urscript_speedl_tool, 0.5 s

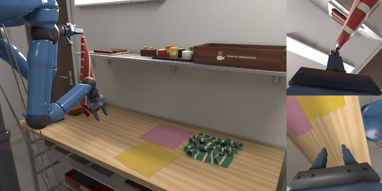R -252 516 1251, 18 94 29, -73 33 -60, 48. L -409 53 1571, 53 7 84, -81 34 48, 3. Base. Camera 724, -1 30 95, 100 2 0

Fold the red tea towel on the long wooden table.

speedl(in_tool([-0.045, 0.003, 0.003, 0.12, -0.13, 0.21]), a=5) # right
rq_move(126) # right
speedl(in_tool([0.003, -0.009, 0.000, -0.04, -0.01, 0.00]), a=5) # left
rq_move(253) # left
set_base([0.000, 0.000, 0.000])
